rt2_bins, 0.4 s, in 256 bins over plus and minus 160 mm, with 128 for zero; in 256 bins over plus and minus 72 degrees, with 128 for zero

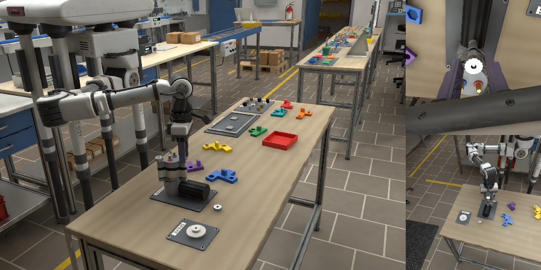R 620 -83 147, -1 -1 -100, 54 -84 1, 31. Base. Camera 1315 -789 628, -60 70 -39, 76 64 -4

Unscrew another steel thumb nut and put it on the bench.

0 128 128 128 128 128 95 183 128 128 128
